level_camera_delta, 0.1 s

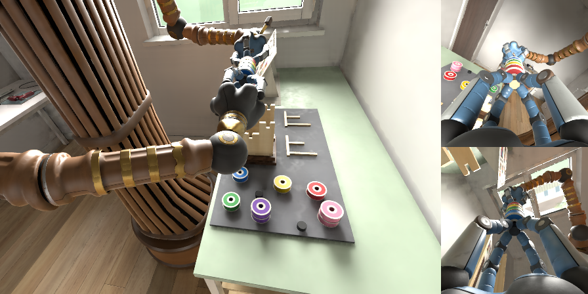R 35 268 565, 19 -1 98, -41 -91 7, 21, tips 0 -20 178, 19 -1 179, 0 21 179, -21 0 179. L 66 265 722, -18 -2 -98, -17 -98 5, 16, tips 0 18 178, 18 0 178, 0 -17 178, -17 0 178. Base. Camera 602, -7 66 75, 99 11 0

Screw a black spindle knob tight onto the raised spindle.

R501494499496499501485t500505498i490500495m500491496r510500495 L500500499500500500485t502486492i475499484m501523486r521498487 B500500500
